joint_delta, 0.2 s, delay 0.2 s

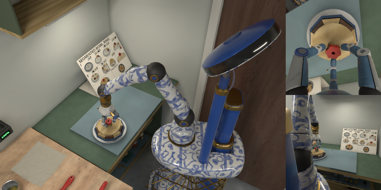R joints 2 23 -3 106 1 51 -19, 498 -29 106, 0 0 -100, 97 24 0, 48, tips 0 -32 146, 27 16 146, -28 16 146. Torso joints 537. Base. Camera 161 1000 1380, 9 -70 -70, -99 -12 -1

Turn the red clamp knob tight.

R593505614495443508001499t500500500i500500500m499500500 B500500500
